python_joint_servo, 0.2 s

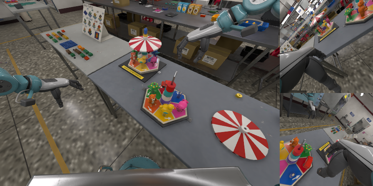R joints 132 55 -113 94 124 -58 -28, 540 -229 253, 0 0 -100, 51 86 0, 51, tips 15 14 124, 21 80 125, 4 80 125. L joints 33 83 -27 124 78 -53 8, 453 331 107, 0 0 -100, -87 50 0, 96, tips 15 12 123, 21 -106 124, 4 -106 125. Torso joints 241. Base. Camera 170 -2 487, 61 -2 -79, -3 -100 0
right.servo_j([2.297, 0.952, -1.967, 1.646, 2.159, -1.013, -0.481])
right.gripper.move(0.051)
right.move_thumb(0.015, 0.014, 0.124)
right.move_index(0.021, 0.080, 0.125)
right.move_middle(0.004, 0.080, 0.125)
left.servo_j([0.579, 1.453, -0.463, 2.158, 1.360, -0.932, 0.143])
left.gripper.move(0.096)
left.move_thumb(0.015, 0.012, 0.123)
left.move_index(0.021, -0.106, 0.124)
left.move_middle(0.004, -0.106, 0.125)
torso.move(0.241)
base.move(0.000, 0.000, 0.000)

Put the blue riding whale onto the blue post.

right.servo_j([2.296, 0.951, -1.967, 1.644, 2.160, -1.014, -0.482])
right.move_index(0.021, 0.081, 0.125)
left.servo_j([0.580, 1.452, -0.463, 2.158, 1.359, -0.931, 0.144])
base.move(0.011, 0.010, -0.115)
